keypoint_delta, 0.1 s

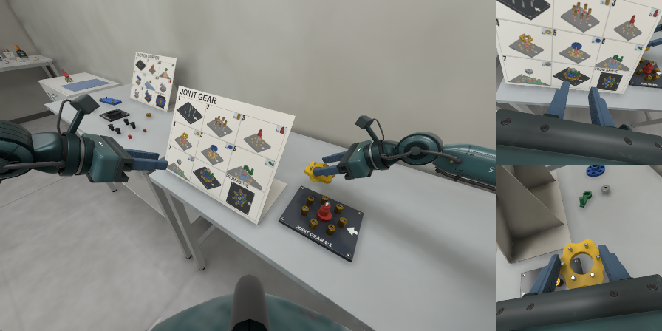R 216 332 399, -60 63 50, 64 -1 77, 61. L -206 250 317, 56 57 61, 74 0 -67, 32. Base. Camera 1294, 0 64 77, 100 0 0

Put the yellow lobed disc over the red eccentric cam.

R501489452505500501488501489 L500500500500500500500500500 B500500500
